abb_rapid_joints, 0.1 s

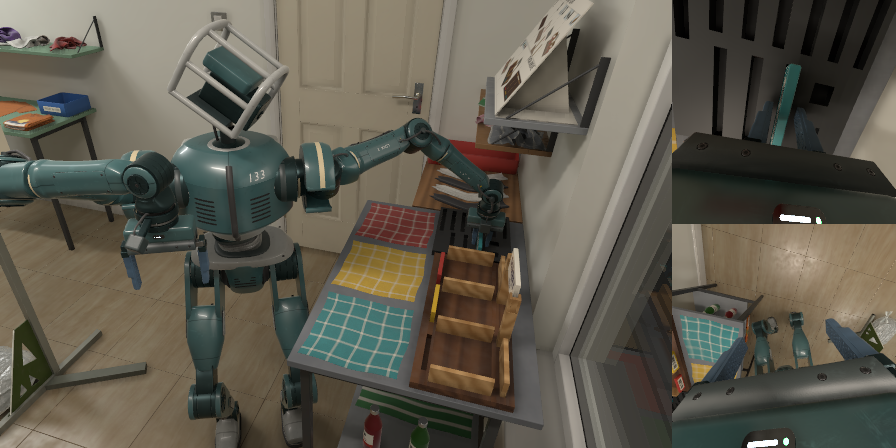R joints 122 32 -94 101 -61 98 -110, 403 -105 1101, 0 0 -100, 0 -100 0, 110. L joints 63 119 -117 64 -62 53 -91, -47 772 801, -17 9 -98, 45 89 0, 31. Torso joints 342. Base. Camera 1103 71 1629, -84 16 -52, 17 99 2
T_ROB_R: MoveAbsJ [121.6,32.1,-93.7,100.6,-61.2,97.8,-110.3], vmax, fine, tool0;
T_ROB_R: g_MoveTo 110.0;
T_ROB_L: MoveAbsJ [62.8,118.8,-117.0,63.5,-62.4,53.1,-91.0], vmax, fine, tool0;
T_ROB_L: g_MoveTo 31.1;
Set_torso [341.7];
Set_base [0.0,0.0,0.0];

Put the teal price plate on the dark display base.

T_ROB_L: MoveAbsJ [62.6,119.1,-116.9,64.2,-62.6,52.4,-90.6], vmax, fine, tool0;
T_ROB_L: g_MoveTo 0.1;
